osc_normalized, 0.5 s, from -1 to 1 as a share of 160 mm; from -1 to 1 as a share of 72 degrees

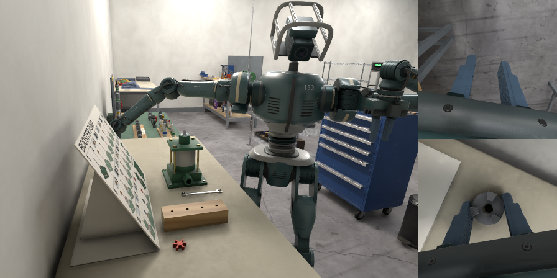R 251 -797 22, 47 -18 -86, -37 -93 0, 39. L 310 271 302, -1 0 -100, -29 96 0, 31. Base. Camera 1232 -86 523, -93 -21 -29, -23 97 4

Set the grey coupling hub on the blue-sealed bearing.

[-0.002, 0.005, 0.137, 0.001, 0.000, 0.004, 1.00, 0.000, 0.000, 0.000, 0.000, 0.000, 0.000, 0.44, 0.000, 0.000, 0.000]
